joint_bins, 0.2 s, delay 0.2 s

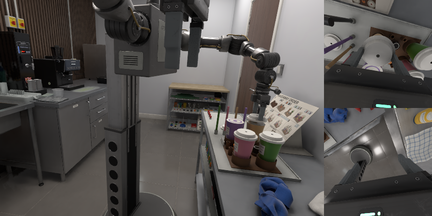R joints -9 125 11 117 -73 30 128, 371 -513 461, 0 0 -100, 0 -100 0, 110. L joints 91 21 -113 78 -68 5 -17, 588 212 193, 0 0 -100, 25 -97 0, 80. Torso joints 903. Base. Camera 462 -822 463, -37 89 -27, 92 39 5

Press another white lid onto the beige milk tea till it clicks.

128 128 128 127 128 128 127 255 126 127 127 125 130 127 127 163 128 128 128 128
